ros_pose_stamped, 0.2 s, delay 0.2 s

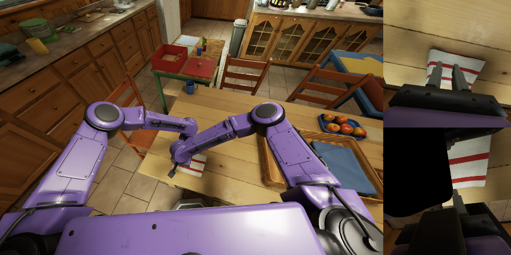R 357 32 85, 7 2 -100, -34 -94 -5, 28. L 459 -3 84, -4 5 -100, -34 -94 -4, 27. Base. Camera 122 -4 784, 57 -4 -82, -6 -100 0
right_pose: {position: {x: 0.3575, y: 0.0324, z: 0.0851}, orientation: {x: -0.984, y: 0.172, z: -0.030, w: 0.018}}
right_gripper: {position: 0.0283}
left_pose: {position: {x: 0.4588, y: -0.0033, z: 0.0837}, orientation: {x: -0.984, y: 0.174, z: 0.023, w: 0.024}}
left_gripper: {position: 0.0266}
base: {forward: 0.0000, left: 0.0000, turn_left: 0.000}

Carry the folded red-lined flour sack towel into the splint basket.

right_pose: {position: {x: 0.3439, y: -0.0067, z: 0.0871}, orientation: {x: -0.984, y: 0.172, z: -0.031, w: 0.031}}
left_pose: {position: {x: 0.4439, y: -0.0424, z: 0.0863}, orientation: {x: -0.983, y: 0.176, z: 0.022, w: 0.041}}
